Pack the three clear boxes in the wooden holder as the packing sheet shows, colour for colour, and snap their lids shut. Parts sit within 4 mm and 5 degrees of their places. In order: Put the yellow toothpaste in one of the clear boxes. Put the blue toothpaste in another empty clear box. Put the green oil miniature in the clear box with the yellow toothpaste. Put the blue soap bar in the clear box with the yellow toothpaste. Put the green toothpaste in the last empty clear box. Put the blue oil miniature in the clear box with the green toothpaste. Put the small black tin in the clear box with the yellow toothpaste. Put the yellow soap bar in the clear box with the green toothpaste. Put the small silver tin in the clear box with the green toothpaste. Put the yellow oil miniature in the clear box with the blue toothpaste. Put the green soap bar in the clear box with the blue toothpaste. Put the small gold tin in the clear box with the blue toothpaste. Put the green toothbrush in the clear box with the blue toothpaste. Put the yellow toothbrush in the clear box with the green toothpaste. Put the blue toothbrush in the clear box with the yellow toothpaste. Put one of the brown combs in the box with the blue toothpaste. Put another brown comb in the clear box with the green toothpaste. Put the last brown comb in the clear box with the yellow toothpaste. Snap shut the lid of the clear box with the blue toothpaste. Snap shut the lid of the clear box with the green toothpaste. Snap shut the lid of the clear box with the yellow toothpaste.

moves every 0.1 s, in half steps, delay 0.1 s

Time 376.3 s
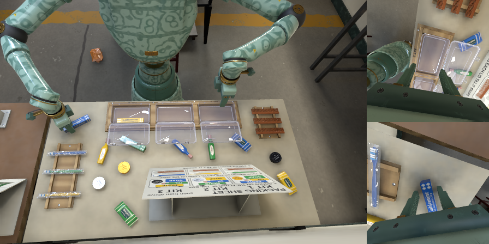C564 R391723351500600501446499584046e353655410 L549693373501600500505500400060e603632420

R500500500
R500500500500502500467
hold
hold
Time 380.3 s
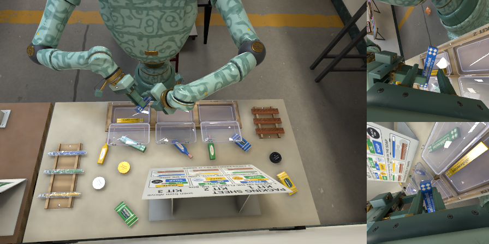C564 R469692359559571462440570538023e372672405 L473690365440570537559571462048e565644387

hold
L500500503
hold
L500500500500500500462
L500500500
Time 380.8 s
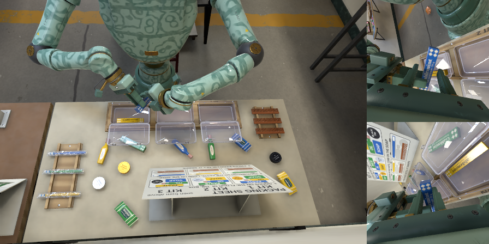C564 R469691359559571462440570538023e372672405 L473691366439570537559571462048e565644387

hold
hold
hold
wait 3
R500500500502500499517
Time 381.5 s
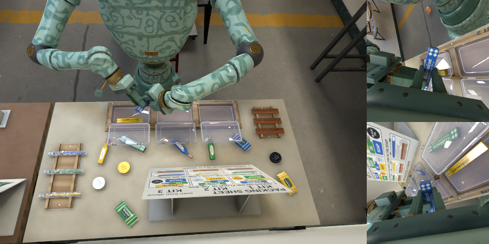C564 R469691359559571462440570538023e372672405 L473691366439570537559571462020e564644387

hold
hold
hold
R489486509
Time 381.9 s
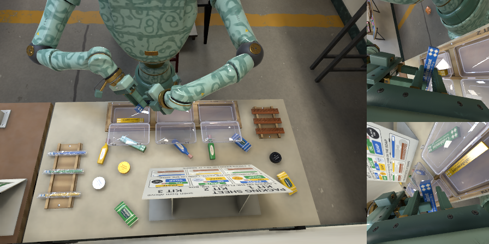C564 R469692359559571462440570539040e372672405 L473691366440570537559571462020e565644387

R470462520
R455446530498500501500 L525498503495510494500
R450442533 L571498504488524484500
R439460519505510506500 L606496504482534476500
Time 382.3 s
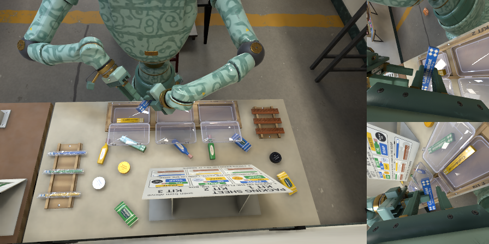C564 R461682364559571461440571538040e363665406 L479691366446575538559566454020e567642387

R420492498513526517500 L616498504481538475500
R404518483522540526500 L616500504479540476500
R396524479530550530500 L615502502477540477500
R395526482535554529520 L617504501476540478500
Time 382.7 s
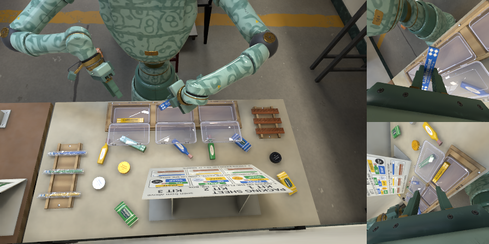C564 R445682363541582460443557558040e357657407 L501691367467587538554550432020e574636389

R396526489536556528500 L617506498474540479500
R396528499539556525500 L614514498471540482500
R396530506543554520500 L612524498471540485500
R399530512545554516500 L609536497470540488500
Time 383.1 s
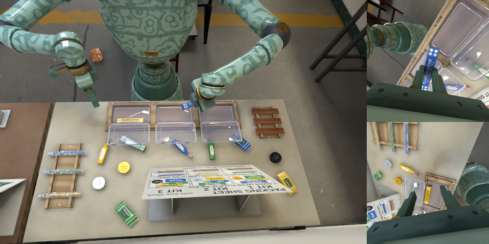C564 R420689362508597478469524592060e352646406 L528694366490597523533525409020e588633400

R403528514544552512500 L600544496470538490500
R423520511533542507500 L586546497473534491500
R462510506 L563540497478526494500
R490502503504506502500 L543530497485518497500
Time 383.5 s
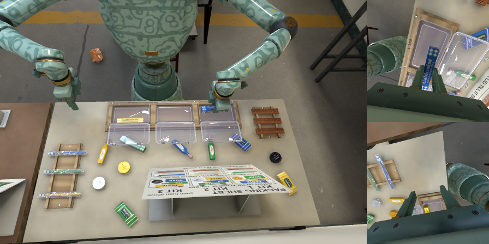C564 R405693364500600499496501600060e348642409 L546703365499600505510505401020e597637412

L527518499489512499500
L514510499
L506502501497502500500
hold
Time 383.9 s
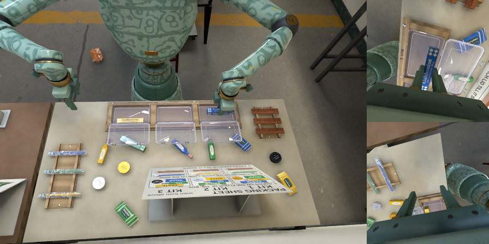C564 R405693364500600500497500600060e348642409 L550706365500600500505500400020e599638415

L498500501
hold
hold
hold
L500522503
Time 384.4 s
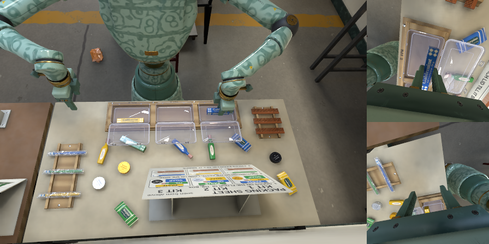C564 R405693364500600500496500600060e348642409 L550706365500600500505500400020e599638415

L500546503
L500554500
L500548500500500500500
L500532500
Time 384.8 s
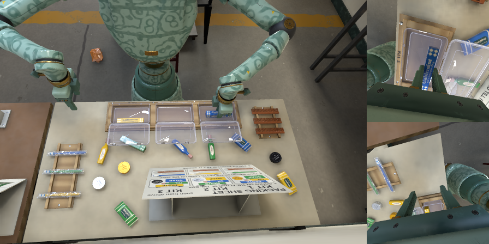C564 R405693364500600500496500600060e348642409 L550715365500600501505501400020e597643415

L500516500499500498510
L500506500500500500505
L500498500
L500478500
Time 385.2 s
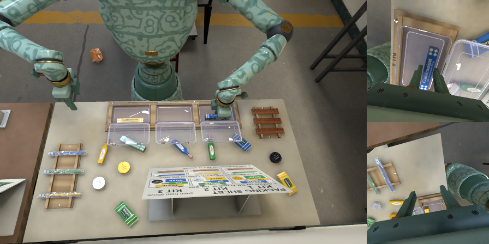C564 R405693364500600500496500600060e348642409 L550719365500600501504501400025e597644415

L501464504
L499472526
L497488545
L498498537
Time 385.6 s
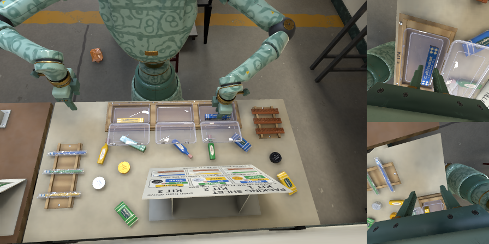C564 R405693364500600500496500600060e348642409 L549714368500600500505500400025e600641418

hold
hold
L499500498500500500475
hold
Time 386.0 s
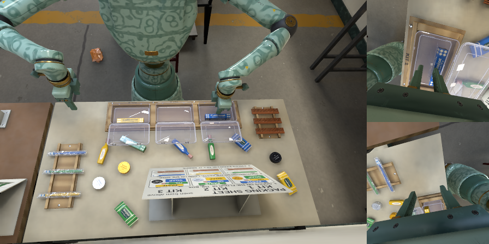C564 R405693364500600500496500600060e348642409 L549714371500600501505501400025e600641419

hold
hold
L500504500
L500528500
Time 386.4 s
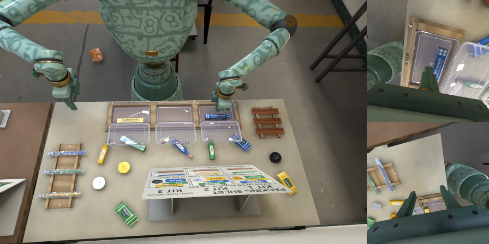C564 R405693364500600500496500600060e348642409 L549714371500600500505500400000e600641419

L500548500
L501538494
L502514486
L500500480
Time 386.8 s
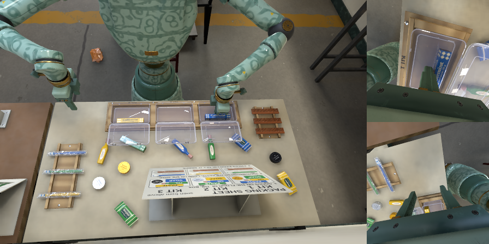C564 R405693364500600500496500600060e348642409 L549721370500600501504501400000e598645417

L500498480
L502498486
L501496494
L501492502
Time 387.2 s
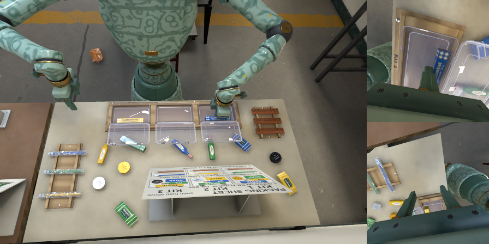C564 R405693364500600500496500600060e348642409 L549721366500600501504501400000e597645416

L499488506
L499490506
hold
hold
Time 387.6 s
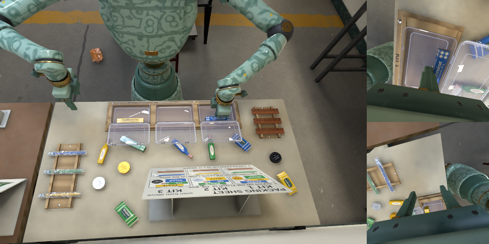C564 R405693364500600500496500600060e348642409 L549719367500600500505500400000e598644416

hold
L502464499
L504430495501496502500
L512430486508474501500
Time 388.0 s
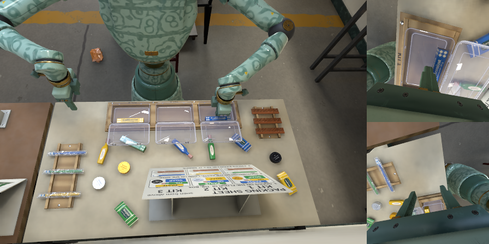C564 R405693364500600500496500600060e348642409 L550712366500600500506500400000e599641417

L519448478517450502500
L520458470522438506500
L520460470522436509540
L518464468521438511540
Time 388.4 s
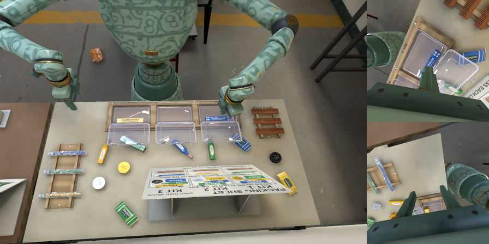C564 R405693364500600500496500600060e348642409 L554702361493599513545515412000e598636412

L519468465518438514540
L522476460517436515540
L524484456515436516540
L525492453512438519536
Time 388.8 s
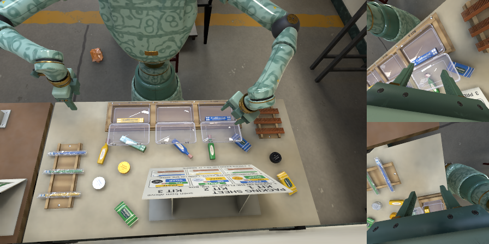C564 R405693364500600500496500600060e348642409 L558697352475595519577532444080e596634409

L525498451510438520500
L525502451507438520500
L524502449505438519500
L521502459501450517500e501502502
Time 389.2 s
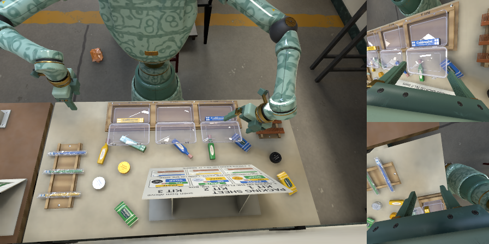C564 R405693364500600500496500600060e348642409 L563697341454589509587546486104e594636408

L515502471500462513500
L511500481499476508500
L506500488498486504500
L502500493498494501500
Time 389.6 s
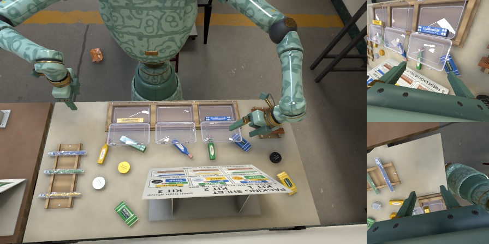C564 R405693364500600500496500600060e348642409 L566698337447585499585553503104e595636408

hold
hold
hold
hold
L491518504
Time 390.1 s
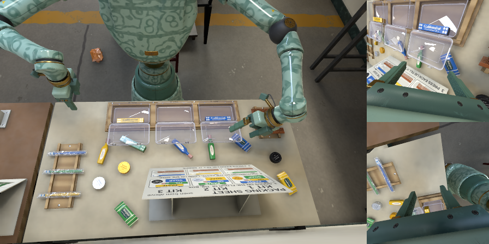C564 R405693364500600500496500600060e348642409 L566698336447585498585553504104e595636408

L480536507
L476544505
L478542501
L477534500
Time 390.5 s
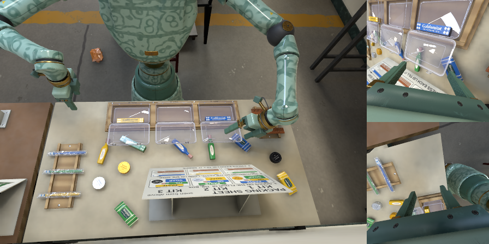C564 R405693364500600500496500600060e348642409 L562706337447585498585553504104e593640408

L474524499
L482498503
L493472508
L499448516
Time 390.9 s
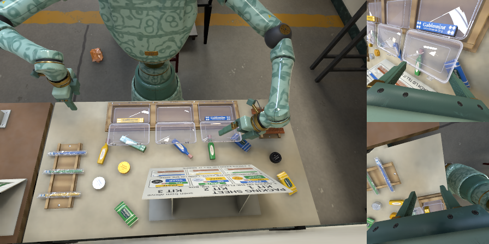C564 R405693364500600500496500600060e348642409 L558706337448585498585552504104e593640408

L498438527
L498436540
L497442552
L497454562
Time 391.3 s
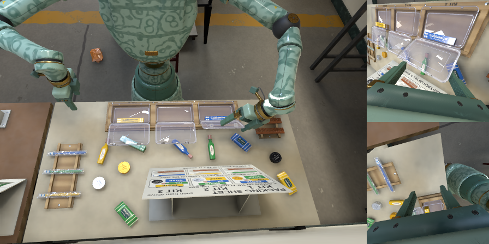C564 R405693364500600500496500600060e348642409 L558694345448585497585552504104e600634416

L497468568
L496480561
L498490550
L498496534
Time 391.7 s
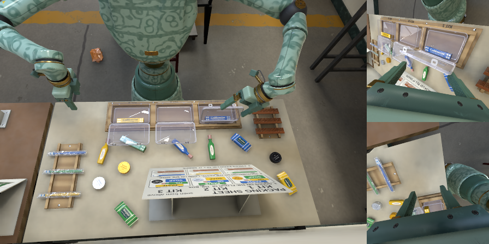C564 R405693364500600500496500600060e348642409 L557689358448585497585552504104e606631427

L499500518
L499500508
hold
hold
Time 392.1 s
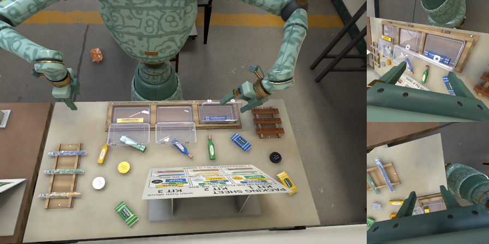C564 R405693364500600500496500600060e348642409 L557689360448585498585552504104e607630429

hold
L511478469
L518460441500504500500
L504468446499530496500e470492428
L487488467499556488500
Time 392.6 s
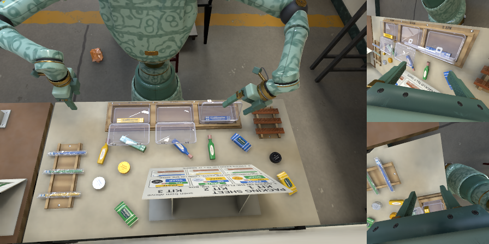C564 R405693364500600500496500600060e348642409 L559685354447585498585553503104e605630424

L480494477497570487500
L480496480495572486460
L479496479493572488460
L480498477493572488460
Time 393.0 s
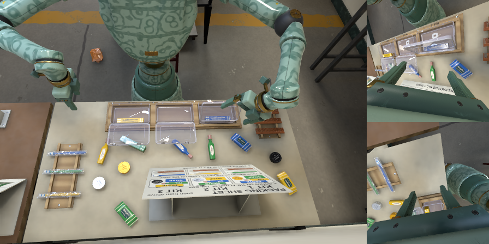C564 R405693364500600500496500600060e348642409 L555683347461589521578545457085e592629404

L482498476491572489476
L482500476490572490500
L482504476488572491500
L483510475487572493500
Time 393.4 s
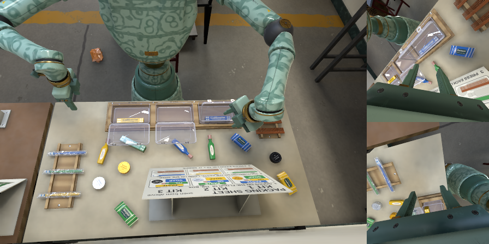C564 R405693364500600500496500600060e348642409 L551683342481593531547536420045e581629393

L486518475486572495500
L487524477488572497500
L489528479486572498500
L488532481486570501500
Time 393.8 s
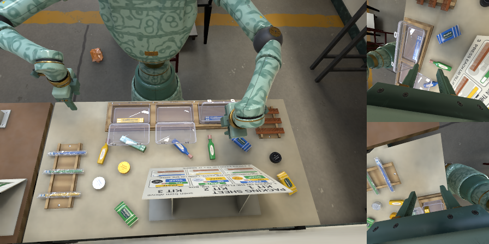C564 R405693364500600500496500600060e348642409 L548687337500596527499527404045e574634389

L489532483487572503500
L488532481488572504500
L488534481486572505500
L489534483488572507500
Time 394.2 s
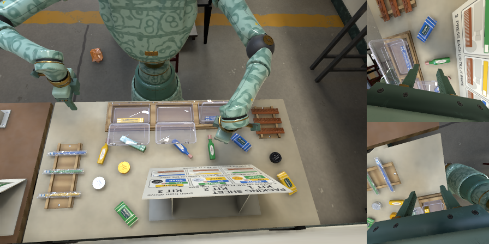C564 R405693364500600500496500600060e348642409 L546694332509598516449518416045e571642389

L491534484489572509500
L489534486490572510500
L487534487493572510500
L486534488494570512500
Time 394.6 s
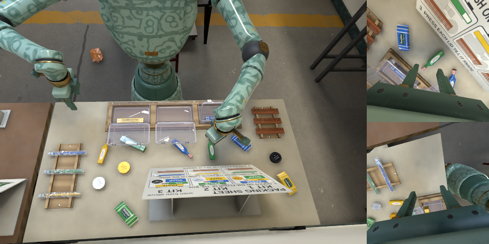C564 R405693364500600500496500600060e348642409 L544702329507600504412508453045e571650392

L487528490496558511500
L492520493496544508500
L496512495498528504500
L499508498500516503500
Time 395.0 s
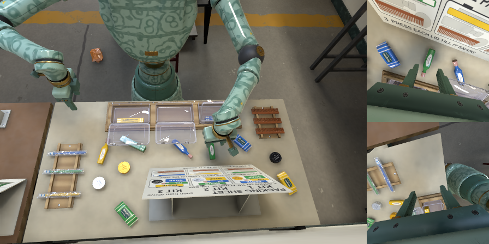C564 R405693364500600500496500600060e348642409 L541707327501600500401501490045e569654393

hold
hold
L498498501
hold
hold
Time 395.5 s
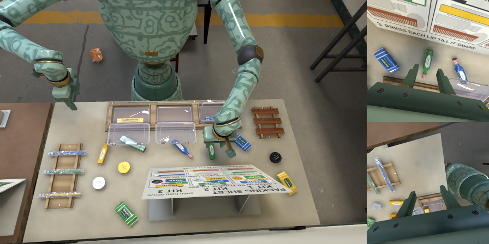C564 R405693364500600500496500600060e348642409 L541708327500600500400500494045e569654393

hold
L501526502
L501552502
L501564502
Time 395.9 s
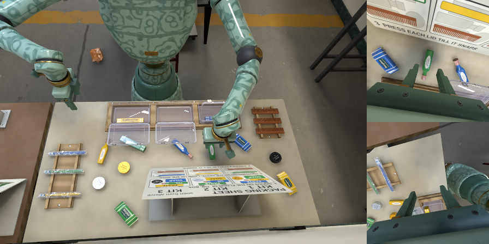C564 R405693364500600500496500600060e348642409 L541713327500600500400500494045e568656393

L501560502
L500544503
L498526501
L500510500
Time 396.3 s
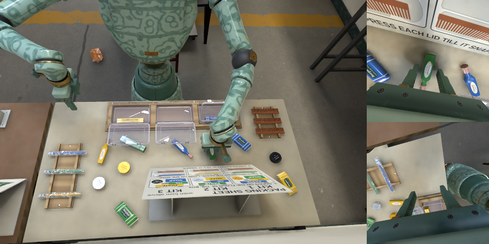C564 R405693364500600500496500600060e348642409 L541723327500600501400500494045e565660394

hold
hold
L501500502500500500468
hold
hold
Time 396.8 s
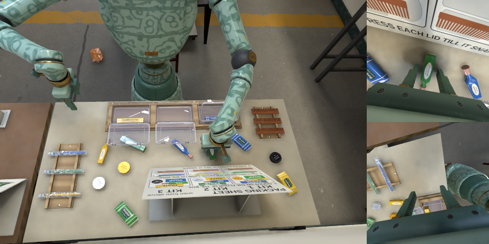C564 R405693364500600500496500600060e348642409 L541724327500600500400500494027e565660394

hold
hold
hold
L500476500
L495450504500496500500
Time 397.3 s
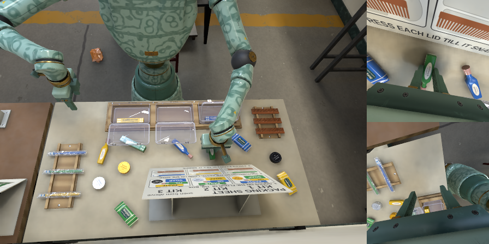C564 R405693364500600500496500600060e348642409 L541724327500600501400500494024e565660394

L473428513500476500500
L448422527500456500500e518470494
L426434539501448502500
L410456547501446502500
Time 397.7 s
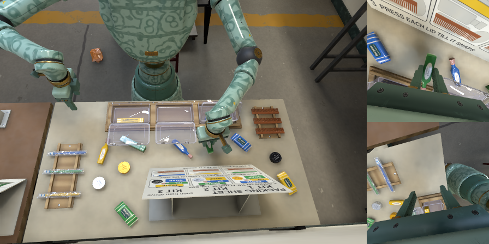C564 R405693364500600500496500600060e348642409 L532708332500600499405500469024e569655394

L401478551503444500500
L396490552503444500500
L396498552503446500500
L396498552501446502500
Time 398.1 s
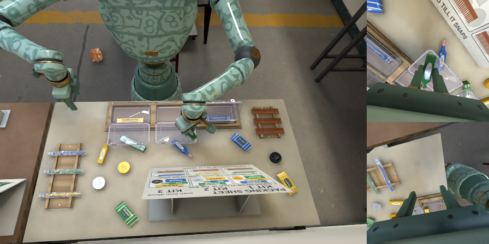C564 R405693364500600500496500600060e348642409 L511705342501600500425500434024e564654390

L397498553501444502500
L397500553500444500500
L397500553500446500500
L399500552501446502500
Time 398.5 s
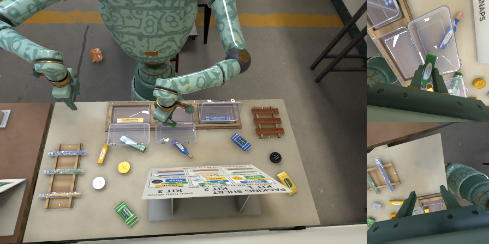C564 R405693364500600500496500600060e348642409 L489705353501600500458500409024e553652385

L398500551501444502500e428498485
L402504550500446500500e425500487
L419506542500456500500e437500493
L442506529498468501500
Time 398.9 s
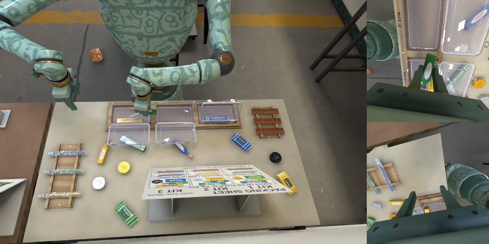C564 R405693364500600500496500600060e348642409 L471706363501600500491500400024e541652383

L465504520500480503500
L480504513500488500500
L491500504500494500500
hold
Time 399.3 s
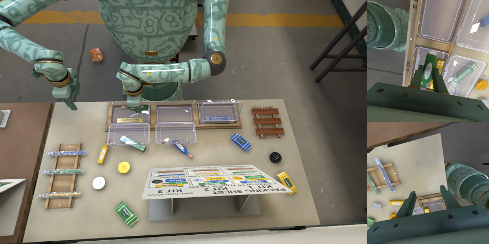C564 R405693364500600500496500600060e348642409 L463707366501600500505500400024e533652383

hold
hold
hold
L498528501
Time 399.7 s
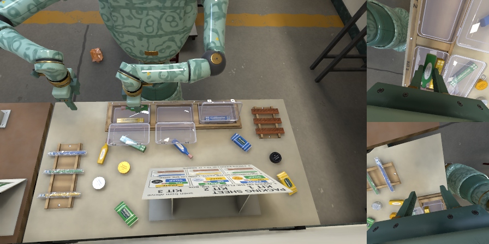C564 R405693364500600500496500600060e348642409 L463707366500600500505500400024e533652383

L497556502
L498562501
L498550501
L500532500
